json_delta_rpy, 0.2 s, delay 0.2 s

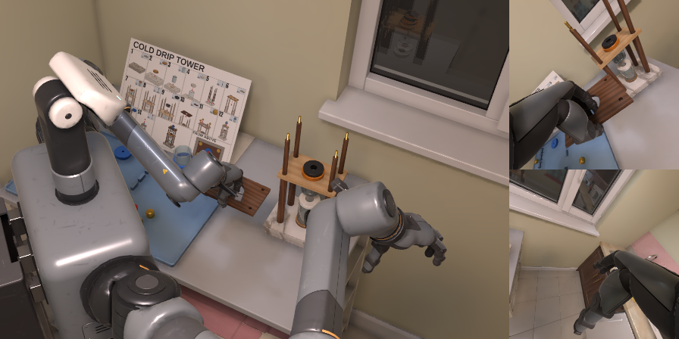R 542 -224 1337, 0 0 -100, 100 0 0, 96, tips 17 -13 122, 29 106 123, 6 107 125, -18 107 121. L 420 271 1025, -6 6 -100, -77 -64 1, 20, tips 17 -29 123, 25 -65 124, 6 -66 124, -14 -43 57. Base. Camera -14 -780 2315, 30 62 -72, 91 -40 3

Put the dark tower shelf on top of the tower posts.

{"left": {"position": {"x": 18.7, "y": -0.4, "z": 43.2}, "rotation": {"roll": -0.4, "pitch": -0.4, "yaw": 0.0}, "grip": 0.05}}
